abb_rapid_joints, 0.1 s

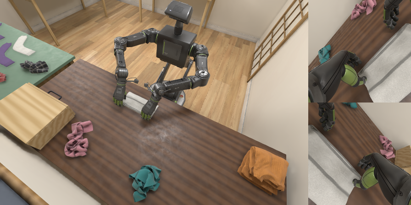R joints 97 24 -100 68 81 -58 34, 651 -114 37, -7 -3 -100, 97 24 -8, 45, tips 15 17 124, 21 77 125, 4 77 125, -13 77 121, -28 79 109. L joints 96 22 -96 67 78 -61 36, 648 92 39, -7 2 -100, -97 24 8, 46, tips 15 -16 124, 21 -77 125, 4 -77 125, -13 -77 121, -27 -80 109. Torso joints 245. Base. Camera 1064 328 886, -51 -24 -83, -48 87 5
T_ROB_R: MoveAbsJ [97.3,24.2,-99.8,67.6,80.6,-58.2,34.0], vmax, fine, tool0;
T_ROB_R: g_MoveTo 45.3;
T_ROB_R: Set_thumb [14.9,16.6,124.1];
T_ROB_R: Set_index [20.9,76.9,125.4];
T_ROB_R: Set_middle [3.8,76.9,125.3];
T_ROB_R: Set_ring [-12.6,77.0,121.3];
T_ROB_R: Set_little [-27.6,79.4,109.1];
T_ROB_L: MoveAbsJ [95.6,22.1,-96.2,67.2,77.7,-60.6,35.8], vmax, fine, tool0;
T_ROB_L: g_MoveTo 45.7;
T_ROB_L: Set_thumb [15.4,-16.3,124.3];
T_ROB_L: Set_index [21.0,-76.8,125.2];
T_ROB_L: Set_middle [4.0,-77.4,125.4];
T_ROB_L: Set_ring [-12.6,-77.0,121.5];
T_ROB_L: Set_little [-27.5,-79.7,109.4];
Set_torso [244.8];
Set_base [0.0,0.0,0.0];

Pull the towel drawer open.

T_ROB_R: MoveAbsJ [97.0,26.7,-100.6,72.4,74.9,-53.5,39.4], vmax, fine, tool0;
T_ROB_R: g_MoveTo 45.4;
T_ROB_R: Set_thumb [14.9,16.0,124.0];
T_ROB_R: Set_index [20.9,77.4,125.2];
T_ROB_R: Set_middle [3.8,76.8,125.0];
T_ROB_R: Set_ring [-12.6,77.0,121.2];
T_ROB_R: Set_little [-27.4,78.7,109.2];
T_ROB_L: MoveAbsJ [96.2,24.5,-98.8,72.2,73.1,-54.9,41.1], vmax, fine, tool0;
T_ROB_L: g_MoveTo 46.0;
T_ROB_L: Set_thumb [15.3,-16.0,124.2];
T_ROB_L: Set_index [21.2,-76.9,125.2];
T_ROB_L: Set_middle [4.1,-77.6,125.3];
T_ROB_L: Set_ring [-12.5,-77.0,121.4];
T_ROB_L: Set_little [-27.3,-79.5,108.7];
